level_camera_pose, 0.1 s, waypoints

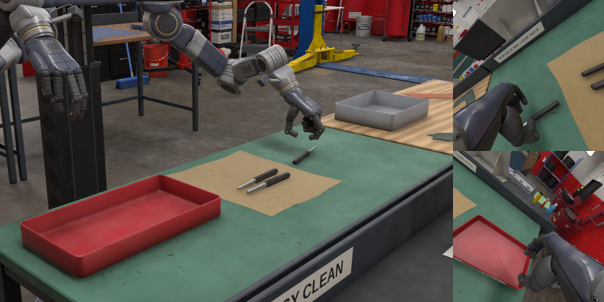R -301 275 1058, 0 100 0, 72 0 -70, 40, tips 15 19 124, 23 74 125, 6 74 125, -10 40 66, -21 39 59. L 215 466 1495, -1 100 0, -86 0 51, 19, tips 17 -23 106, 17 -70 108, 6 -44 74, -10 -40 66, -21 -39 59. Base. Camera 520, 0 32 95, 100 -1 0
R425569514500600500572500430040t500500500i500500500m500500500r500500500l500500500 L554616624499600500414500551019t500500500i500500500m500500500r500500500l500500500 B500500500

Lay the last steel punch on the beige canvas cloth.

L555621625500600500414500550019t499501500i500499500 B500501500
